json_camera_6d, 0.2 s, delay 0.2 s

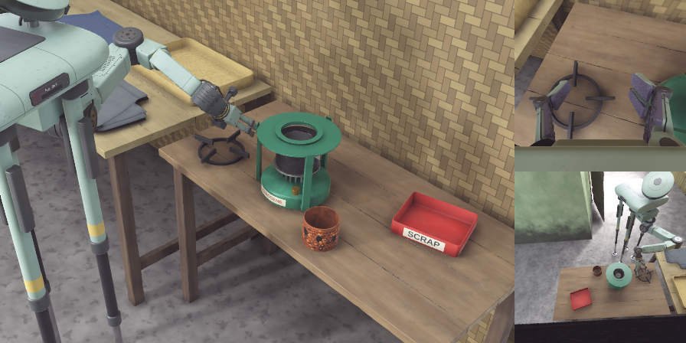R -58 -149 1995, 36 26 90, 84 33 -43, 96. Base. Camera 1901, 2 -82 -58
{"arm": {"position": [-0.058, -0.149, 1.995], "rotation": [0.404, -0.909, 0.100, 0.840, 0.325, -0.434], "gripper": 0.096}, "base": [0.000, 0.000, 0.000]}

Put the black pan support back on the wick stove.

{"arm": {"position": [-0.061, -0.106, 2.027], "rotation": [0.398, -0.912, 0.103, 0.846, 0.321, -0.426], "gripper": 0.096}, "base": [0.000, 0.000, 0.000]}
